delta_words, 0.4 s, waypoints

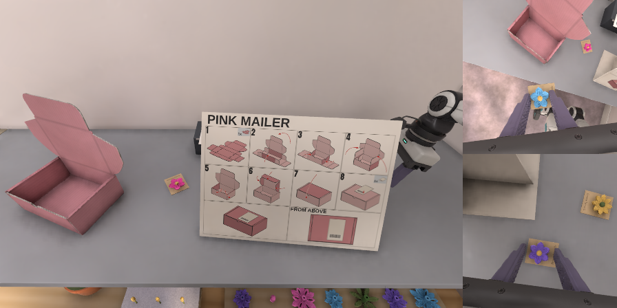R 429 478 430, -21 98 3, 15 0 99, 62. L -397 207 145, 8 98 19, 89 -16 42, 41. Base. Camera 499, 0 65 76, 100 0 0

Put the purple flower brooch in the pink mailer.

R down 2 tipaway 0 close 22 L left 1 near 1 close 2
